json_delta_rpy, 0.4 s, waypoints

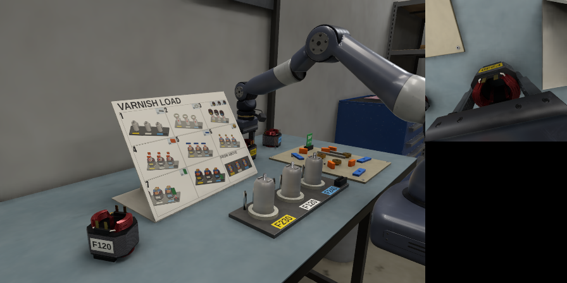R 680 -49 29, 0 -1 -100, -15 99 -1, 82. Base. Camera 4 785 331, 69 -68 -25, -70 -72 0

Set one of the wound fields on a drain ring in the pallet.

{"arm": {"position": {"x": -0.8, "y": 0.6, "z": 24.8}, "grip": 0.63}, "base": {"forward": 0.0, "left": -0.2, "turn_left": 0.0}}
